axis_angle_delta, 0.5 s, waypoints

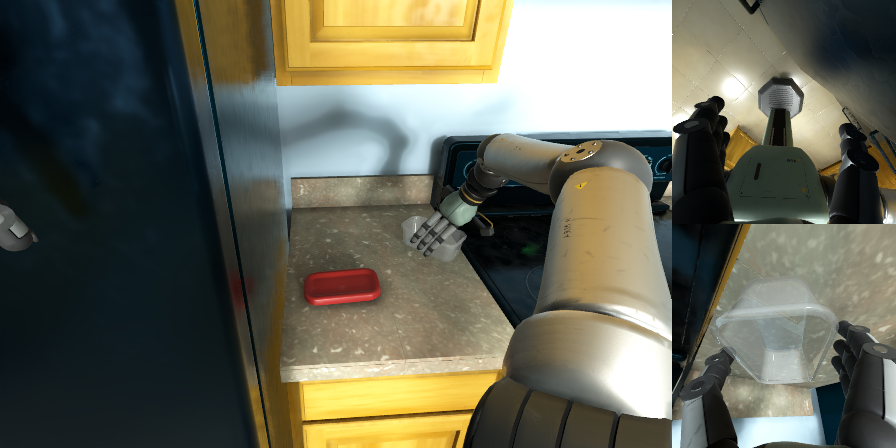R 437 -843 964, 46 -1 -89, 3 100 0, 116, tips 0 -67 145, 23 66 147, 0 66 147, -23 66 147. L 411 -9 1331, 0 0 -100, 0 -100 0, 126, tips 0 76 145, 23 -74 147, 0 -74 147, -23 -74 147. Camera 113 -73 1452, 57 -65 -50, -76 -66 0

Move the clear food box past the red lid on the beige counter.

right position: -0.1 0.2 0.2; gripper: 10.5; thumb: 0.0 0.8 0.0; index: 0.0 -0.6 0.0; middle: 0.0 -0.6 0.0; ring: 0.0 -0.6 0.0
left position: 0.0 0.0 0.0; rotation: -0.70 -0.71 -0.01 0.1
